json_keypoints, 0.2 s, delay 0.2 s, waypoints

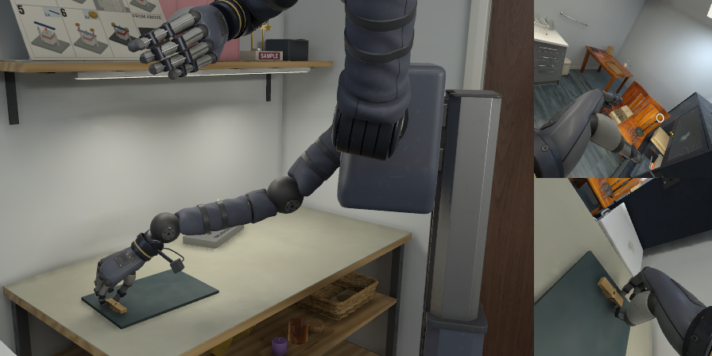R 669 26 24, 41 -19 -89, 52 85 6, 8, tips 15 30 124, 15 63 126, 6 43 74, -10 40 66, -21 39 60. L 365 415 614, 77 50 -39, 55 -83 3, 96, tips 15 12 123, 21 -106 124, 4 -106 125, -13 -107 122, -28 -104 102. Base. Camera 23 1093 609, 23 -95 -23, -97 -24 1
{"right": {"points": [619.6, 49.5, 131.1, 661.7, 14.4, 23.4, 676.5, 38.3, 25.1], "thumb": [15.4, 29.8, 124.2], "index": [15.5, 62.7, 125.6], "middle": [6.2, 43.2, 73.9], "ring": [-9.8, 40.2, 65.8], "little": [-21.4, 39.3, 59.8]}, "left": {"points": [272.0, 354.9, 660.8, 396.9, 366.2, 615.7, 333.0, 463.0, 612.4], "thumb": [15.0, 12.0, 123.1], "index": [21.1, -105.6, 124.2], "middle": [4.0, -106.2, 125.3], "ring": [-12.6, -106.9, 121.5], "little": [-28.1, -104.4, 102.2]}, "base": [0.0, 0.0, 0.000]}

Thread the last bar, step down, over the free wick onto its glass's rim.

{"right": {"points": [620.4, 48.3, 131.7, 663.9, 17.8, 23.6, 674.4, 34.8, 24.9], "thumb": [15.4, 32.9, 124.2], "index": [16.5, 58.8, 124.6], "middle": [6.6, 43.5, 73.8], "ring": [-9.9, 40.1, 65.4], "little": [-21.1, 39.3, 59.9]}, "left": {"points": [271.4, 354.9, 660.3, 396.3, 366.3, 615.3, 332.5, 463.1, 612.0]}, "base": [0.8, 0.0, -0.001]}
